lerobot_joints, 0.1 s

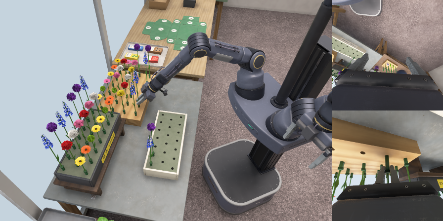R joints -4 65 -44 87 -49 -23 57, 638 -385 845, 66 -12 -74, 18 98 0, 14. L joints -26 -22 -25 100 -29 88 -1, 301 370 1235, 19 0 -98, 0 100 0, 110. Torso joints 577. Base. Camera 865 609 1914, -25 -61 -75, -93 37 1
{"right_j1.pos": -4.0, "right_j2.pos": 65.3, "right_j3.pos": -43.9, "right_j4.pos": 87.2, "right_j5.pos": -48.6, "right_j6.pos": -23.3, "right_j7.pos": 56.8, "right_grip.pos": 12, "left_j1.pos": -26.4, "left_j2.pos": -21.6, "left_j3.pos": -24.7, "left_j4.pos": 100.4, "left_j5.pos": -29.0, "left_j6.pos": 88.4, "left_j7.pos": -1.5, "left_grip.pos": 100, "t1.pos": 576.9, "forward.pos": 0.0, "left.pos": 0.0, "turn_left.pos": 0.0}

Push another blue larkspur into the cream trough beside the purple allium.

{"right_j1.pos": -4.7, "right_j2.pos": 60.8, "right_j3.pos": -43.0, "right_j4.pos": 88.6, "right_j5.pos": -54.1, "right_j6.pos": -20.9, "right_j7.pos": 59.8, "right_grip.pos": 12, "left_j1.pos": -26.4, "left_j2.pos": -21.6, "left_j3.pos": -24.7, "left_j4.pos": 100.5, "left_j5.pos": -29.0, "left_j6.pos": 88.3, "left_j7.pos": -1.5, "left_grip.pos": 100, "t1.pos": 577.1, "forward.pos": 0.1, "left.pos": 0.0, "turn_left.pos": 0.0}
